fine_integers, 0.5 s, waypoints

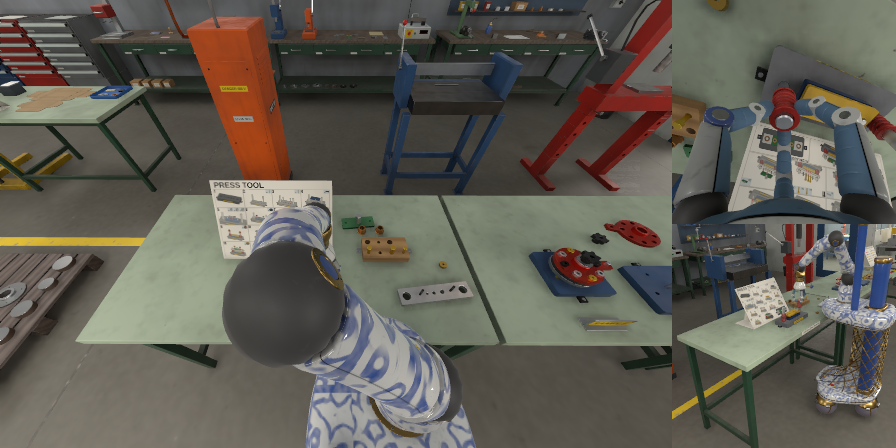R 353 201 976, 0 1 -100, 18 98 1, 29, tips 0 -21 145, 20 11 145, -20 12 145. Base. Head 0 50. Camera 17 152 1604, 65 0 -76, 0 -100 0
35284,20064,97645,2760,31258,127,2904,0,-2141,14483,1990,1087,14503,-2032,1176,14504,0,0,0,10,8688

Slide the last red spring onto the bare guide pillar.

35300,20016,93278,2756,31225,182,1423,0,-298,13571,-510,-212,12904,467,-323,12905,3,-2,0,-8,8688
